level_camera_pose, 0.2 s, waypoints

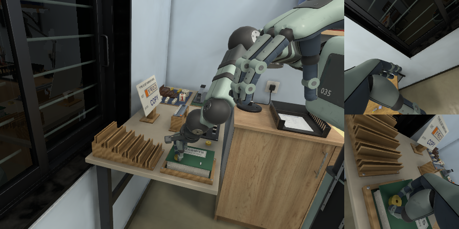R 55 428 629, 0 100 -1, -27 1 96, 10, tips 13 24 104, 13 55 105, 6 38 53, -9 36 47. L 132 71 252, 0 100 0, 99 0 15, 81, tips 13 10 103, 18 -89 104, 3 -89 105, -11 -90 102. Base. Camera 1315, 3 40 92, 100 -8 0
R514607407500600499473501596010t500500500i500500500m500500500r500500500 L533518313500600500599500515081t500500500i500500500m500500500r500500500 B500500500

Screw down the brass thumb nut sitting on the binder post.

R514607407500600500528500596010t500499500
